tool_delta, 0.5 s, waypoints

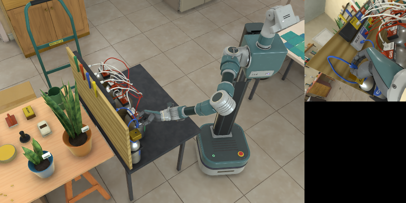R -65 1333 941, -68 12 -73, -73 2 68, 11, tips 15 33 124, 24 60 125, 6 60 125, -10 43 56, -22 42 51. Base. Camera 2334, 1 77 64, 100 -1 0

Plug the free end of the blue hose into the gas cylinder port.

R499492529500500499489t503521493i498490497m500491496r500500500l500500500 B500500500
